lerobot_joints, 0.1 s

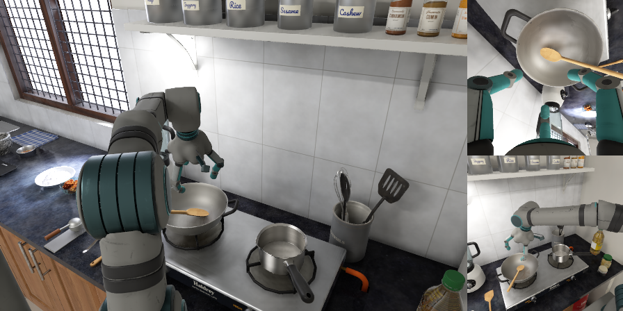R joints -39 -2 13 89 -1 59 -81, 522 318 216, 28 22 -93, -51 86 4, 101, tips 0 -60 179, 52 30 179, -52 30 179. Camera -144 -255 756, 74 47 -48, 52 -85 -3
{"j1.pos": -39.2, "j2.pos": -1.7, "j3.pos": 12.7, "j4.pos": 89.5, "j5.pos": -0.8, "j6.pos": 58.7, "j7.pos": -81.0, "grip.pos": 55, "thumb_x.pos": 0.0, "thumb_y.pos": -60.1, "thumb_z.pos": 179.1, "index_x.pos": 52.2, "index_y.pos": 30.1, "index_z.pos": 179.1, "middle_x.pos": -52.3, "middle_y.pos": 30.2, "middle_z.pos": 178.9}

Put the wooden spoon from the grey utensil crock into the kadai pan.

{"j1.pos": -39.3, "j2.pos": -1.5, "j3.pos": 12.6, "j4.pos": 89.1, "j5.pos": -0.8, "j6.pos": 59.1, "j7.pos": -81.0, "grip.pos": 55, "thumb_x.pos": 0.0, "thumb_y.pos": -60.2, "thumb_z.pos": 179.1, "index_x.pos": 52.4, "index_y.pos": 30.1, "index_z.pos": 179.1, "middle_x.pos": -52.7, "middle_y.pos": 30.4, "middle_z.pos": 178.8}
